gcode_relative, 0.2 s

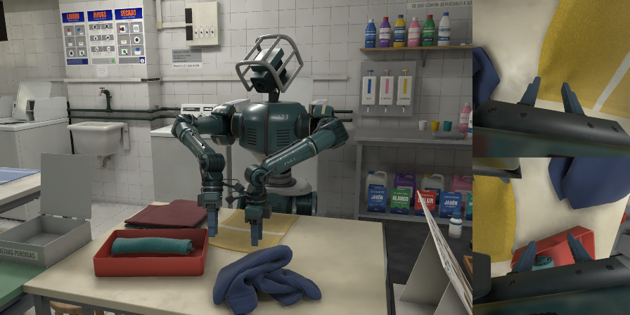R 635 -48 908, 27 7 -96, 93 24 28, 60. L 541 64 858, 0 0 -100, -100 -1 0, 42. Base. Camera 1731 385 1397, -93 -30 -22, -30 95 -2

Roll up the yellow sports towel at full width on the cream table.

T1 G91 G1 X6.1 Y1.4 Z-1.1 A0.7 B-2.1 C1.0 S59.8
